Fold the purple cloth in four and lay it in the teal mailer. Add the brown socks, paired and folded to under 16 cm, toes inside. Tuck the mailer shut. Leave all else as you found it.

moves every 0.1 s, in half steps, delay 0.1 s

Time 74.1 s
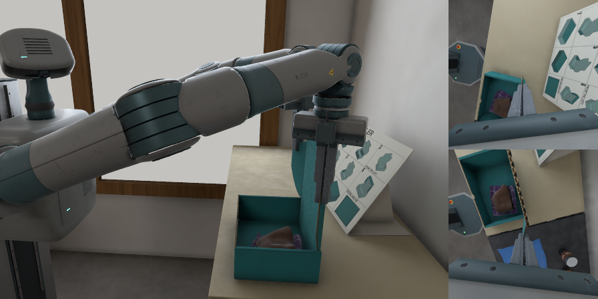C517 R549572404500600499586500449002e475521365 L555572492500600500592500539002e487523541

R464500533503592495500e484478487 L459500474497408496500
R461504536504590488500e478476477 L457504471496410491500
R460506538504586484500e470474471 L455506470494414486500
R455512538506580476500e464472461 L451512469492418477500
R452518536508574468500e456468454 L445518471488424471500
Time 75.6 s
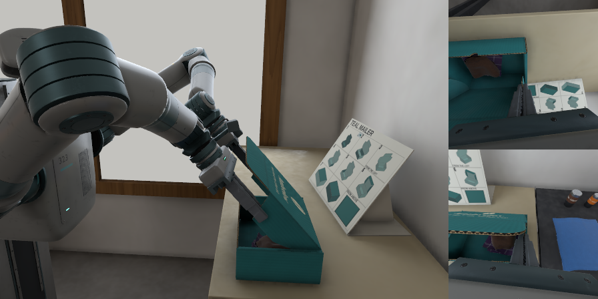C517 R522591418569572494486506401002e457508346 L527590482569572496500506600002e473514565

R482540504500500466500 L482542500495498466500e545550465
R486528504500500475500 L487532500497500476500e535542471
R491516504501500485500 L491520500498500486500
R494508503500500491500 L496510500499500493500
hold
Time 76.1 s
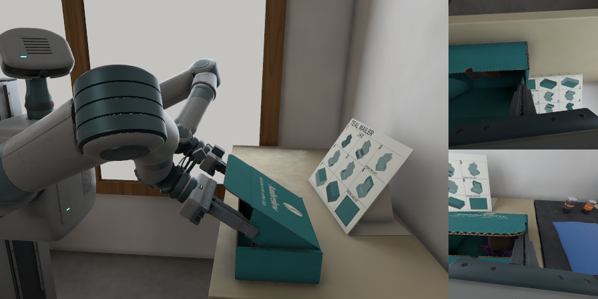C517 R518599419584553494487508401002e467518352 L523599482585553494502509600002e481523559

hold
L498500499
hold
hold
R499498502500500500520
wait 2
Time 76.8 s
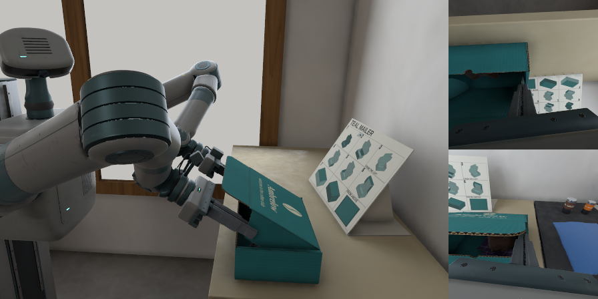C517 R518600419585552494488509401006e468519352 L523599482585552494502509600002e482524558

hold
R492494498501500503500
R480484494501500507500e480478487
R467474489502500514500e464462479
R454466489500500521500e450448474
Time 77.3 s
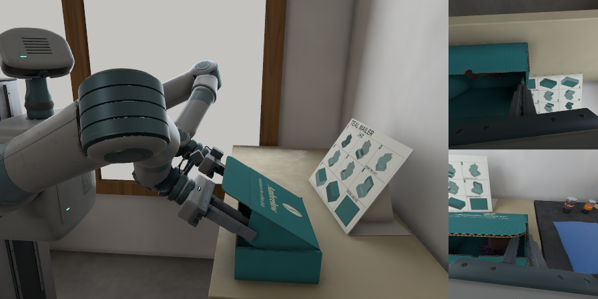C517 R518599419585553494487509401022e467518352 L523599482585552494502509600002e482524558

R449464480502500526500e436448458
R453466455502500530500e417458429
R470464432513506532500e398480390
R496460421540520532500e386516361
R525454427566534533500e390546361
